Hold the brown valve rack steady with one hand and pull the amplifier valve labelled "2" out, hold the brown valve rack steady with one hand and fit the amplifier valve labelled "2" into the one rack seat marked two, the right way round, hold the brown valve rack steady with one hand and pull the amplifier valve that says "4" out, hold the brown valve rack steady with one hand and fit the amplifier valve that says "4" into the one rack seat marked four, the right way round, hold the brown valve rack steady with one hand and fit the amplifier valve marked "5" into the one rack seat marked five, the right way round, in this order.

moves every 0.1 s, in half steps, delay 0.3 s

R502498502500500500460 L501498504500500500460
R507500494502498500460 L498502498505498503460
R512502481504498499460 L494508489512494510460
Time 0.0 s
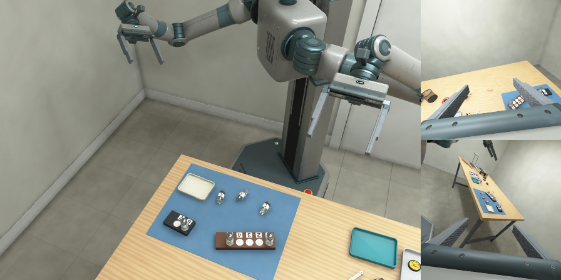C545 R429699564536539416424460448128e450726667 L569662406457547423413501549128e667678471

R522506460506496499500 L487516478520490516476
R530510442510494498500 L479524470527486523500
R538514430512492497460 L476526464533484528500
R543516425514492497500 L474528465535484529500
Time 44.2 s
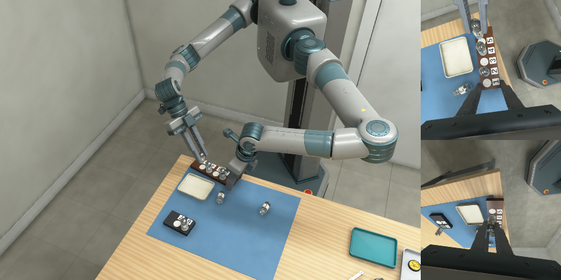C545 R482744473539583460572500569021e465709583 L509758458479597515558500582054e605681429

R500512502
R501508504500500500504
R500508502500500500500
R500508502
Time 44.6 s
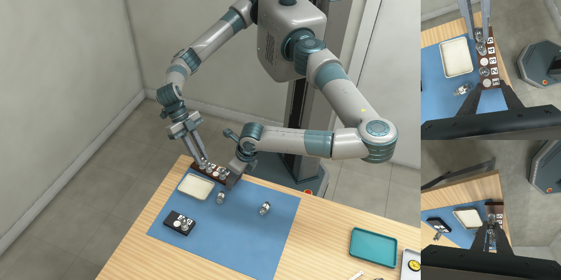C545 R482748473538582458573500568022e466713584 L509758458479597515558500582054e605681429

R500510502
R501512504
hold
hold
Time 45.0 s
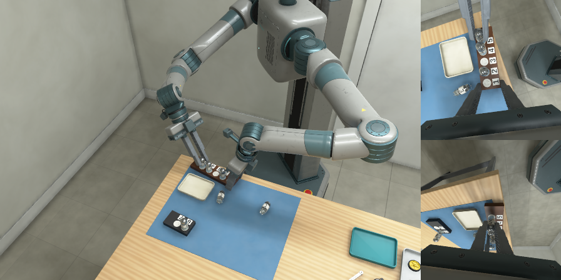C545 R482749473539582458574500568021e466713584 L509758458479597515558500582054e605681429

R500502502
R500498502
hold
R501496504
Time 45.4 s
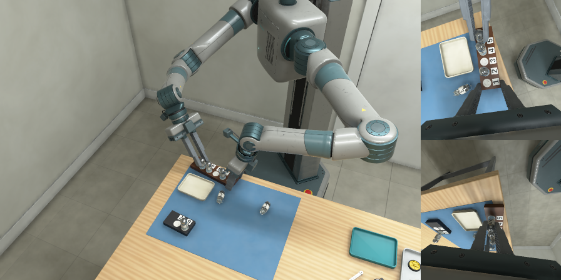C545 R482750473539582458574500568021e466714584 L509758458479597515558500582054e605681429

hold
hold
hold
R503500503
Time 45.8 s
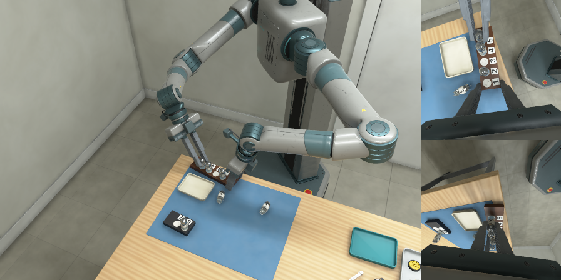C545 R482750473538582458574500568021e466713584 L509758458479597515558500582054e605681429

R502502502500500500512 L502498502500500502510
L502498502500500502506
hold
hold
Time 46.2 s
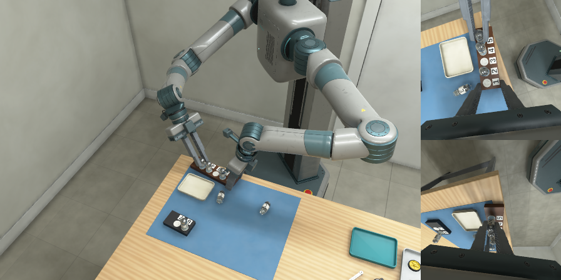C545 R482750473538582458574500568033e466714584 L509758458479597515558500582064e605681429

R501494504
R501474504
R501448504 L499494504
R499428504 L485484514
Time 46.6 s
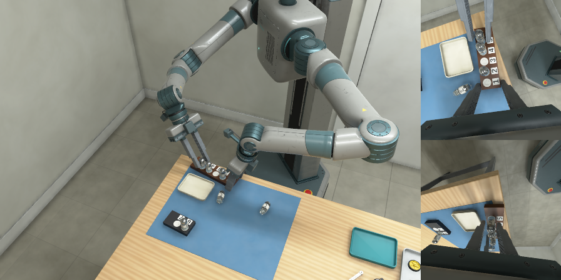C545 R482750473538582458574500568033e466714584 L509758457479597515558500582060e606681430

R494420510 L467474526
R478426521 L449474540
R460434533 L438480546e419498485
R442440545 L436492547e415498486
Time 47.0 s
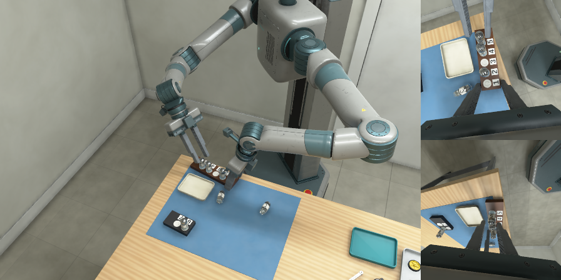C545 R482741474538582458574500568033e465708584 L507757459479597515558500582060e603681429

R435442551 L442502543e420498491
R439452548 L453514537
R453462537 L465518528
R472476522 L480516519
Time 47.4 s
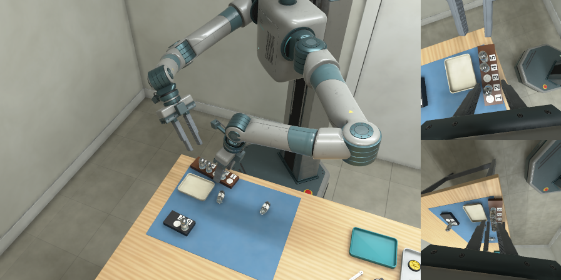C545 R473731480538582458574500568033e460703588 L497755466479597515558500582060e590681427

R488488513
hold
hold
hold
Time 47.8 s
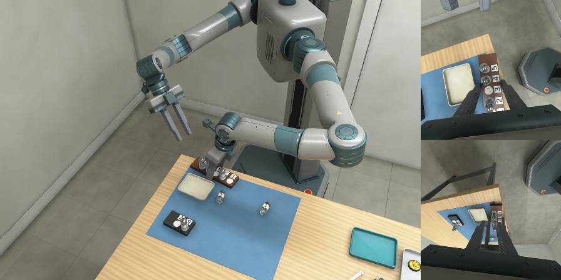C545 R467726484538582458574500568033e457700591 L492758469479597515558500582060e584681427

L500498502500500500482
hold
hold
hold
hold
